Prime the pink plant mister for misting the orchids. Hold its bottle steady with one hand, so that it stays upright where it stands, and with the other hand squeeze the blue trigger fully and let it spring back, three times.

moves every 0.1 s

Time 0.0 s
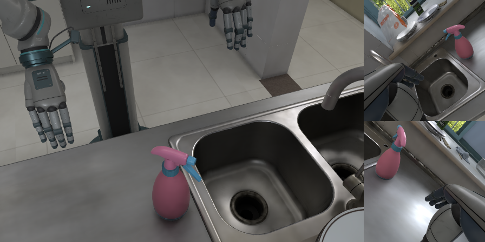C546 R435633378500600500535500406093t515490622i521603619m504605623r487605619l472601598e359556450 L525608429500600501465499594093t515510622i521397619m504395623r487394619l472398598e546570534

hold
R502501496500501496500 L499501494498498502500
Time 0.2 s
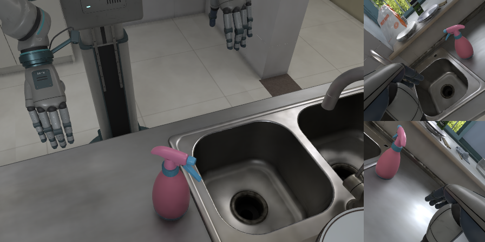C546 R435633378501600500535500406093t515490622i521603619m504605623r487605619l472601598e359556450 L525608429499600500465499594093t515510622i521397619m504395623r487394619l472398598e546570534

R506504491501504490500 L497503485494495506500
R511507485502506483500 L496506475490491510500
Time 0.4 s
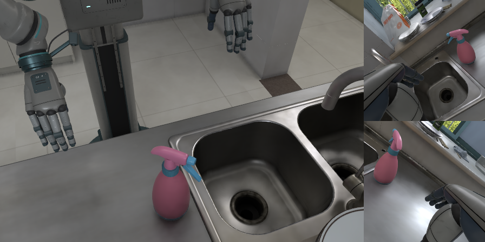C546 R437634376507600500532498405093t515490622i521603619m504605623r487605619l472601598e358557448 L524608426495600497462501592093t515510622i521397619m504395623r487394619l472398598e546570533

R514509481503508478500 L495508468488489513500
R516511481503509475500 L493509465487488514500
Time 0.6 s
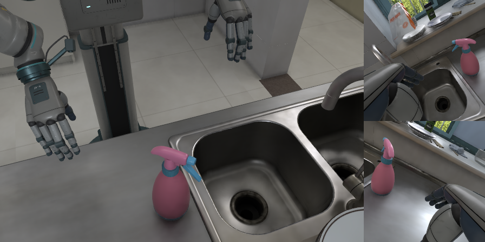C546 R441636371528596502524495403093t515490622i521603619m504605623r487605619l472602598e357562445 L522611417484598485452506587093t515510622i521397619m504395623r487394619l472398598e547571530

R518511481503509474500 L492510464486487514500
R516511484502508476500 L492510466485487514500
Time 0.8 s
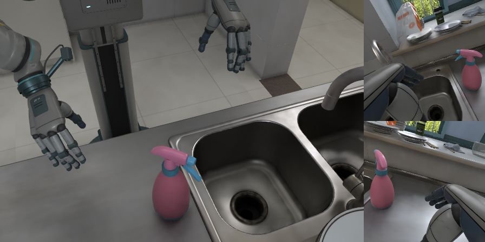C546 R446638367546589501517493402093t515490622i521603619m504605623r487605619l472602598e355567442 L520613409476593473442509581093t515510622i521397619m504395623r487394619l472398598e547572526

R514509487502507480500 L492511467486488514500
R514508489502506482500 L492511469487488514500
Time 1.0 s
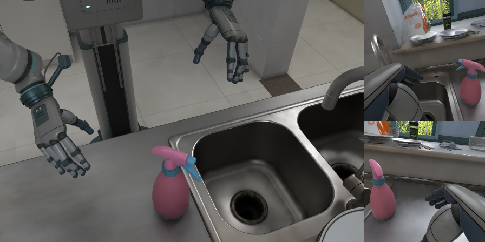C546 R450640364558582500511493401093t515490622i521603619m504605623r487605619l472602598e355571440 L518615401470587462434510575093t515510622i521397619m504395623r487394619l472398598e547573522

R515508490501506482500 L492511470487489513500
R514509491502506482500 L492511471487489512500
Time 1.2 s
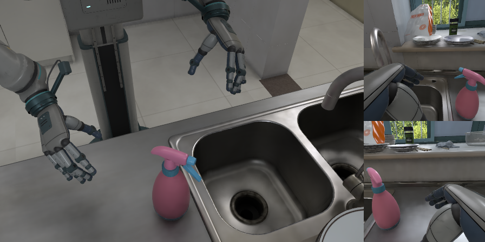C546 R453641362568573499506493400093t515490622i521603619m504605623r487605619l472602598e354578437 L516617394465580451427510568093t515510622i521397619m504395623r487394619l472398598e547574517

R514509490502507482500 L492511472488489512500
R516509490502507481500 L491512472488489512500
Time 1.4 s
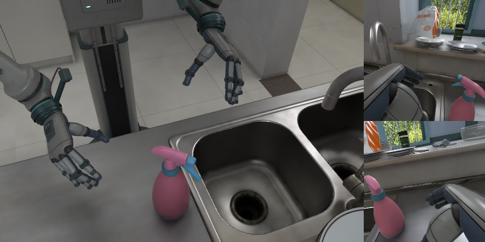C546 R457643360577564496500494400093t515490622i521603619m504605623r487605619l472602598e352587435 L514619388463572442421508561093t515510622i521397619m504395623r487394619l472398598e546576512

R516509490502507481500 L491513471487489512500
R516509492501507482500 L491513471487489512500
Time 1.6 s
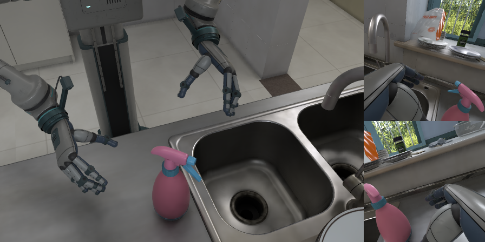C546 R461645358585552493494496400093t515490622i521603619m504605623r487605619l472602598e352598433 L512622381462563432416506553093t515510622i521397619m504395623r487394619l472398598e545579506

R515509493501507483500 L491512474488489512500
R512507495501505486500 L492511478490491510500
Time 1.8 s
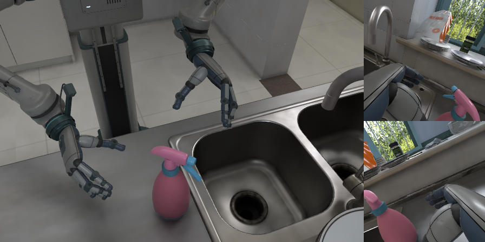C546 R464646356590542490489498401093t515490622i521603619m504605623r487605619l472602598e352608432 L510624375462554424411503546093t515510622i521397619m504395623r487394619l472398598e543582500

R510505496501504489500 L493509483493493508500
R507503498501503493500 L496505490495496505500
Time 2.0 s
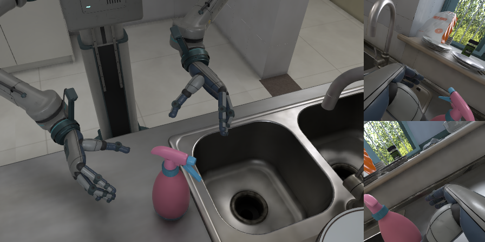C546 R466647356593536488487500401093t515490622i521603619m504605623r487605619l472602598e354614432 L508626371463548421409500542093t515510622i521397619m504395623r487394619l472398598e541585496

R502501500500501497500 L499502496498498502500
R501499501 L500500500
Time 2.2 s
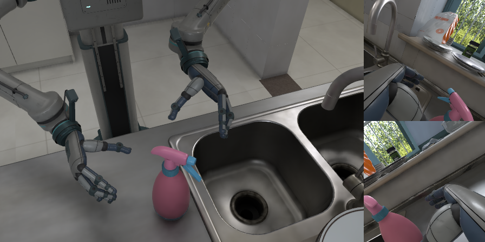C546 R466647355593535487487500401093t515490622i521603619m504605623r487605619l472602598e354616432 L508626371464547420409500541093t515510622i521397619m504395623r487394619l472398598e541586494

hold
hold
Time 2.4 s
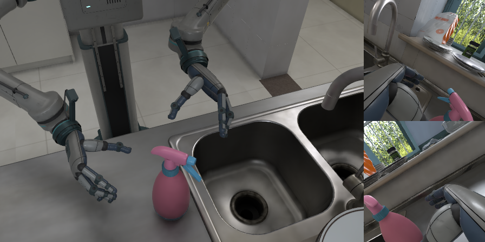C546 R467647356593534487487500401093t515490622i521603619m504605623r487605619l472602598e354616432 L508626371464547420409500541093t515510622i521397619m504395623r487394619l472398598e541586494

R509503499
R522507497
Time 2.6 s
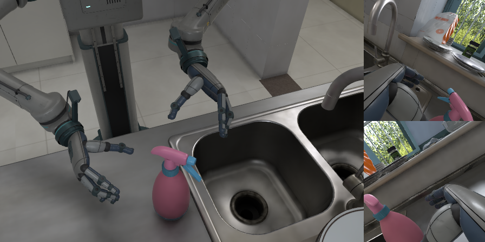C546 R469648355593534488487500401093t515490622i521603619m504605623r487605619l472602598e355617432 L508626371464547420409500541093t515510622i521397619m504395623r487394619l472398598e541586494

R533511496
R539513495
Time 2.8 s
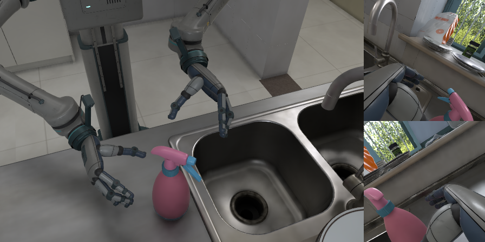C546 R477651354593534488487500401093t515490622i521603619m504605623r487605619l472602598e362619430 L508626371464547420409500541093t515510622i521397619m504395623r487394619l472398598e541585494

R540514495
R540514495
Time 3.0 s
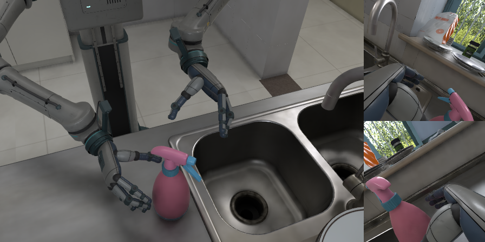C546 R486654353593534488487500401093t515490622i521603619m504605623r487605619l472602598e370621428 L508626371464547420409500541093t515510622i521397619m504395623r487394619l472398598e541585494

R532512496500501499500
R522509497
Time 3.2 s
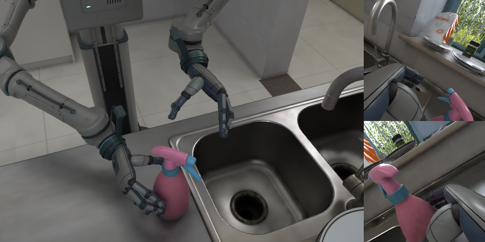C546 R492656352593534488487500401093t515490622i521603619m504605623r487605619l472602598e378624428 L508626371464547420409500541093t515510622i521397619m504395623r487394619l472398598e541585494

R511504498
R504501499
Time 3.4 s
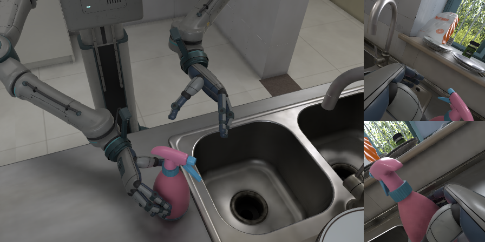C546 R495657352593534487487500401093t515490622i521603619m504605623r487605619l472602598e382625428 L508626371464547420409500541093t515510622i521397619m504395623r487394619l472398598e541585494

hold
hold
Rt500501500i500499500m500499500r500499500l500499500 L500501499
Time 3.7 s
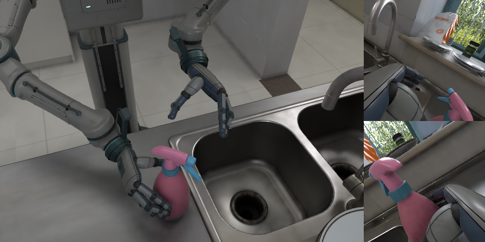C546 R495657352593534487486500401093t515490622i521603619m504605623r487605619l472602598e382625428 L508626371464547420409500541093t515510622i521397619m504395623r487394619l472398598e541585494

Rt500505500i500496501m500495500r500495500l500497502 L497504494e498506494
Re499503501 L494508488
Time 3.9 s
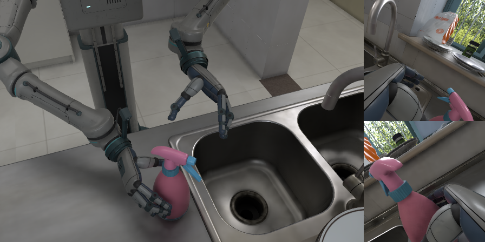C546 R495657352593534487486500401093t515492622i521602619m504603623r488603620l472600599e382625428 L508627370464547420409500541093t515510622i521397619m504395623r487394619l472398598e541587493

Rt500505500m500495500r500496500 L492511484
Rt500505500m500495500r500496500l500498501 L491511482499499500500
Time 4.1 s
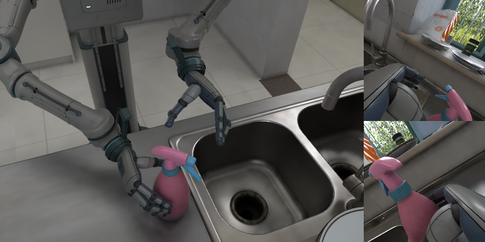C546 R495657352593534487486500401090t515495622i521600620m504600623r488600620l472599600e382626428 L506629367464547420409500541093t515510622i521397619m504395623r487394619l472398598e538588490

Rt500505500m500495500r500496500l500497502 L492511481
Rt500505500i500504499m500495500r500496500 L492511481
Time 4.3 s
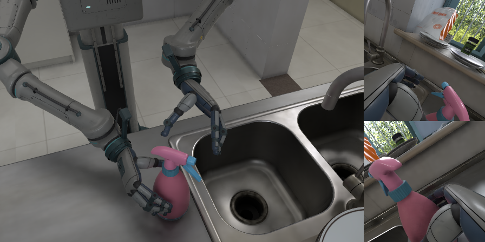C546 R495657352593534487486500401086t515498622i521600620m504598623r488598620l472598601e382626428 L504631363464547419409500541093t515510622i521397619m504395623r487394619l472398598e535590486

Rt500505500m500495500r500496500l500498501 L492511482
Rt500504500m500499500r500501500l501497501 L492510482
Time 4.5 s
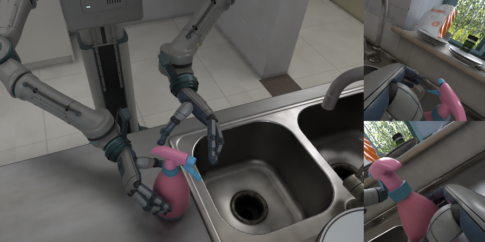C546 R495657352593534487486500401082t515501622i521603619m504595623r488596620l472596602e382626428 L502634358464547419409500541093t515510622i521397619m504395623r487394619l472398598e532592482

R500500501t500504500m500501500l501496502 L493509484
Rl500498501 L494508486
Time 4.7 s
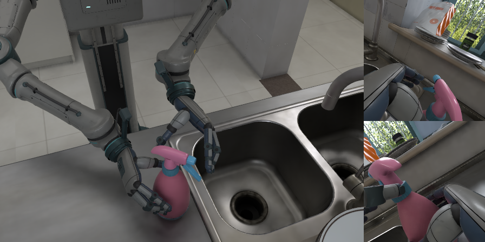C546 R495657352593534487486500401081t515503622i521604619m504595623r488597620l472593603e382626428 L500636354464547419409500541093t515510622i521397619m504395623r487394619l472398598e529593479

Rt500503500 L495506490
Rt500505500i500496501m500497500r500499500l500502499 L497505493
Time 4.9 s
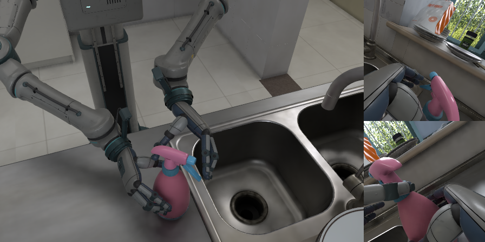C546 R495657352593534487486500401081t515504622i521604619m504596623r488598620l472592603e382626428 L499637352464547419409500541093t515510622i521397619m504395623r487394619l472398598e527594477

Rt501519499i500489503m500493500r500498500 L498503496
Rt502533496i499483504m500489500r500496501 L500500499
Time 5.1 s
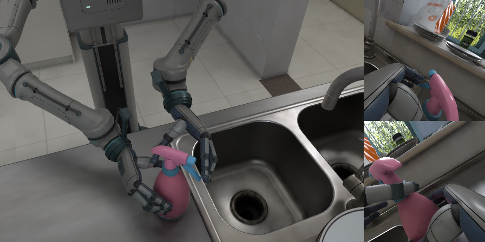C546 R495657352593534487486500401076t515506622i521599620m504595623r488597619l472594602e382626428 L499638351464547419409500541093t515510622i521397619m504395623r487394619l472398598e526595476

Rt502535494i499484503m500488500r500494501
Rt501534493i499487502m500484499l500498501
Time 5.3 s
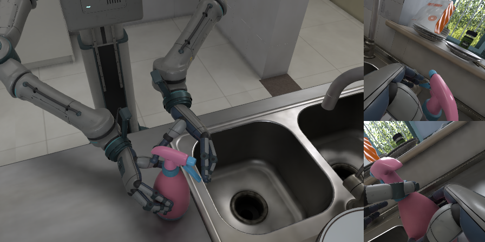C546 R495657352593534487486500401072t516508623i521595622m504596623r487597620l472594602e382626428 L499638351464547419409500541093t515510622i521397619m504395623r487394619l472398598e526595476

Rt501535492i500486502m500483499
Rl500498501
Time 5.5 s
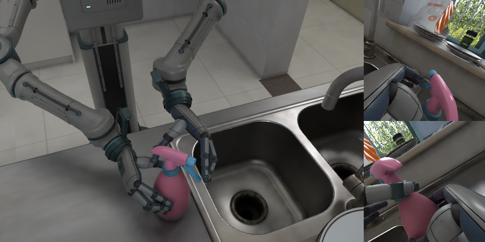C546 R495657352593534487486500401072t516508623i521594622m504595623r487597620l472593603e382626428 L499638351464547419409500540093t515510622i521397619m504395623r487394619l472398598e526595476

hold
hold
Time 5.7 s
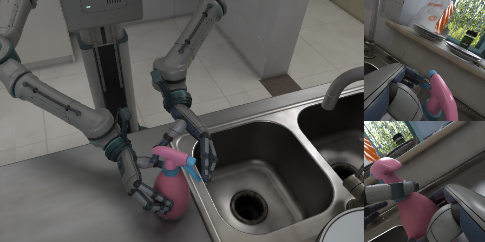C546 R495657352593534487486500401072t516508623i521594622m504595623r487596620l472592603e382626428 L499638351464547419409500540093t515510622i521397619m504395623r487394619l472398598e526595476

L499501499t500488500i500511503m500512500r500512500l500508504
L499501499500500501500
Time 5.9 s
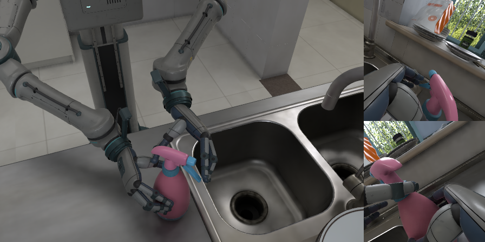C546 R495657352593534487486500401072t516508623i521594622m504595623r487596620l472592603e382626428 L499638351464547419409500540093t515507622i521399620m504398623r488398620l472400599e526595476

L498501499t500489500i500510503m500501500r500510499l500508504
L497501499501500501500t500488500i500508502m500496500r500510499l500506503
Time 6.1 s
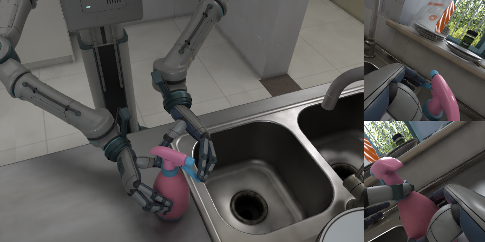C546 R494657352593533487486500401072t516508622i521594622m504595623r487596620l472592603e382626428 L499638351464546419408499540080t515499622i521406622m504402623r488405620l472405602e526595476

L497501500t500489500i500498499r500512500l501507503
L498501500501501501500t500497500i499501500m500501500r500499500l501500500
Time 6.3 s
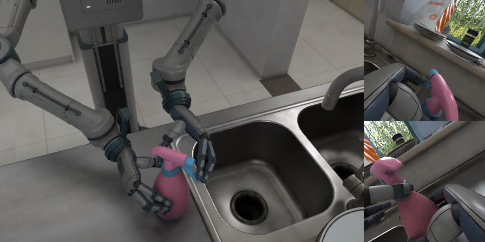C546 R494657352593533487486500401072t516508623i521594622m504595623r487596620l472592603e382626428 L498638351464547419408499540077t515494622i522405622m504398623r488414619l472411604e526595476

L498502500t501491500i499509502m500507501l500498499
Rt499535492i499488502m501484500r501494501 L498502500500500501500t502478498i499520503m501512501
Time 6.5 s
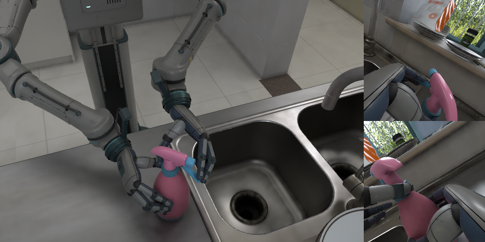C546 R495657352593533487486500401072t516508623i521594622m504595623r487596620l472592603e382626428 L498639351463547420409498541076t515493622i522404621m503398623r488410619l473409604e526595476

L497502500500500501500t502467494i499525502m501514501
L498501500501500501500i499521501m501510500
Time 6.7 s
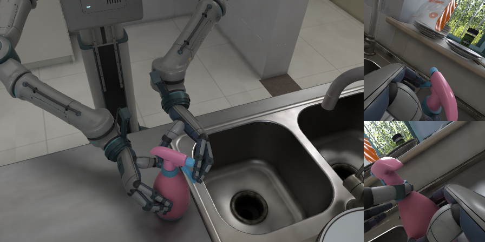C546 R494657352593533487486500401072t516508623i521595622m504595623r487596620l472592603e382626428 L497639351463547420409497540068t516490622i521410623m503403623r488408619l472409603e526595476

L500500500501500501500t501469492i499520500m501511499r500504500l500503501
L501500500i500520500m500509499r500505500l500504502
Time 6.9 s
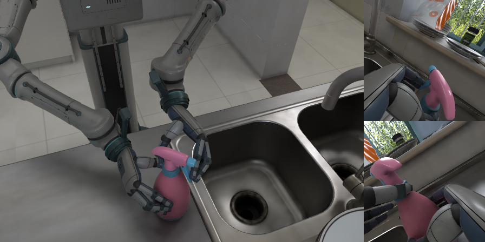C546 R495657352593534487486500401072t516508623i521595622m504595623r487596620l472592603e382626428 L497639351462547420409496541059t516484622i521413623m504407623r488409619l472409603e526595476

L501500499t501471492i500521500m500510499r500505500
hold
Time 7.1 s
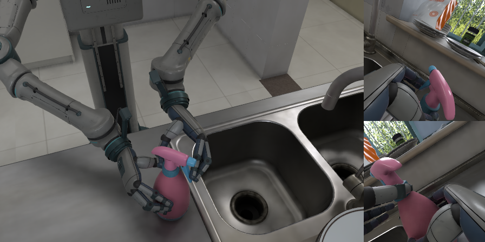C546 R495657352593534487486500401072t516508623i521595622m504595623r487596620l472592603e382626428 L497639351462547420409496541059t516484622i521413623m504408623r488413619l472412605e526595476

hold
hold
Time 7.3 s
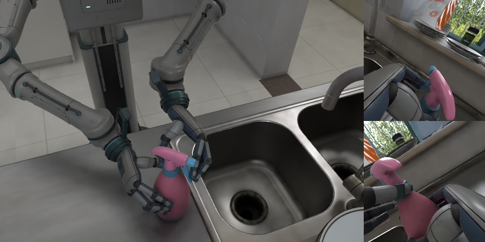C546 R495657352593534487486500401072t516508623i521595622m504595623r487596620l472592603e382626428 L497639351462547420409496541059t516485622i521414623m504408623r488414619l472413605e526595476

L502500499t500478495i500516500m500507500
Rt498535492i500487502m501484499r501495501 L502500499499500499500t500492499i500505501m500502500
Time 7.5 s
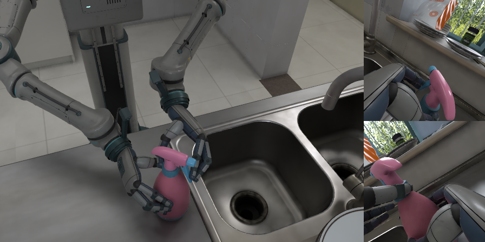C546 R495657352593534487486500401072t516508623i521595622m504595623r487596620l472592603e382626428 L497639351462547420409496541059t516485622i521414623m504408623r488414619l472413605e526595476

L503499498t500501500i500499500m500499500r500499500l500499500
L503499498499500499500t500502500i500496499m500496500r500496500l500497499
